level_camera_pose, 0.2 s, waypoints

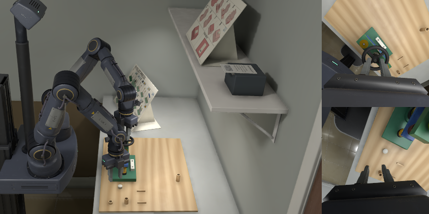R -116 1079 1367, 0 100 0, 82 0 57, 37. L -94 989 1559, 0 100 0, 77 0 -64, 26. Base. Camera 1190, 4 47 88, 100 -8 0
R471770592500600500582500557037 L477747640500600500577500436026 B500500500

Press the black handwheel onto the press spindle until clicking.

L477747640500600500577500436012
